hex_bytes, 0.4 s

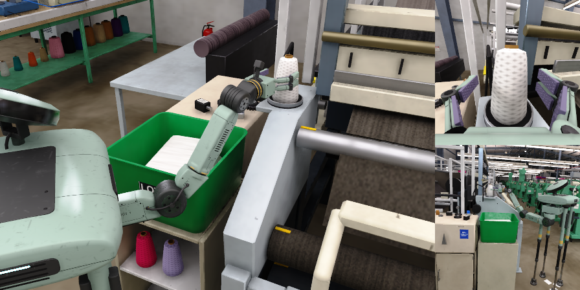R 214 454 1292, 66 -4 75, 75 -3 -66, 108. Camera 1730, 0 49 87, 100 0 0

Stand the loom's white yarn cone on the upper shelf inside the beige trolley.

7CE8029AC7F77F185519B
